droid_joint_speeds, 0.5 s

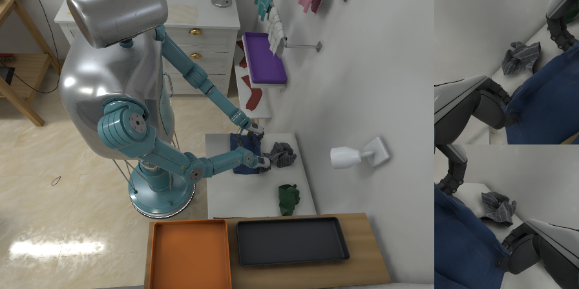R joints 35 5 -39 49 -8 -36 46, 576 -127 17, 10 0 -99, 99 0 10, 20, tips 15 27 124, 21 63 125, 4 61 126. L joints 43 -2 -59 37 -8 -36 65, 576 60 17, 10 0 -99, -99 0 -10, 21, tips 15 -28 125, 21 -65 125, 4 -63 125. Torso joints 366. Base. Camera 239 -595 1079, 10 50 -86, 99 -7 8

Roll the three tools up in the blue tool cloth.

[0.00, 0.00, 0.00, 0.00, 0.00, 0.00, 0.00, 0.99, 0.000, 0.015, 0.000, 0.000, -0.017, 0.000, 0.000, -0.018, 0.000, 0.03, 0.03, -0.14, 0.02, 0.07, -0.02, 0.08, 0.96, 0.002, -0.013, 0.000, 0.000, 0.014, 0.000, 0.000, 0.014, 0.000, 0.000, 0.000, 0.000, 0.000]
